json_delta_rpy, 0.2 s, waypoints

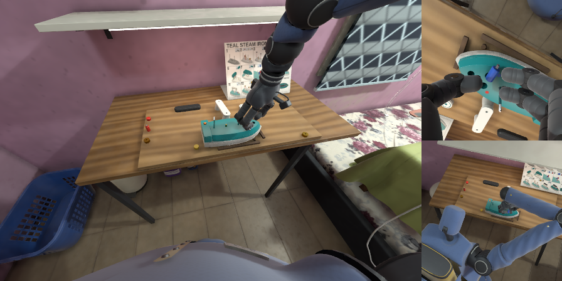R 555 -139 127, 17 4 -98, -61 79 -7, 24, tips 0 -25 158, 15 22 160, -15 22 160. Base. Head 3 48. Camera 133 -1 480, 67 3 -74, 5 -100 0

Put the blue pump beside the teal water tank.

{"arm": {"position": {"x": -0.2, "y": -0.1, "z": -19.6}, "thumb": {"thumb_x": 0.0, "thumb_y": 0.4, "thumb_z": 0.8}, "index": {"index_x": 0.0, "index_y": 0.5, "index_z": -0.1}, "middle": {"middle_x": 0.0, "middle_y": 0.0, "middle_z": -0.2}}, "base": {"forward": 0.0, "left": 0.1, "turn_left": 0.0}, "head": {"pan": 0.0, "tilt": -0.1}}
